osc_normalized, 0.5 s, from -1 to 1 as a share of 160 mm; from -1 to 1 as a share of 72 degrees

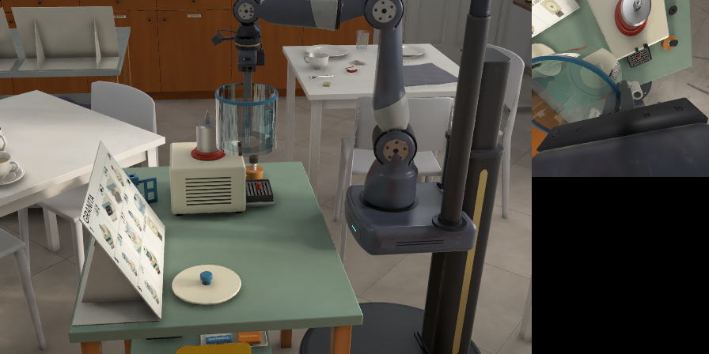R 449 -84 361, 0 -1 -100, -12 -99 1, 5. Base. Camera 622 1689 951, -11 -90 -43, -99 12 1

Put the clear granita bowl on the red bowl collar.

[0.155, -0.517, 0.401, 0.002, 0.001, -0.497, 1.00, 0.000, 0.000, 0.000]
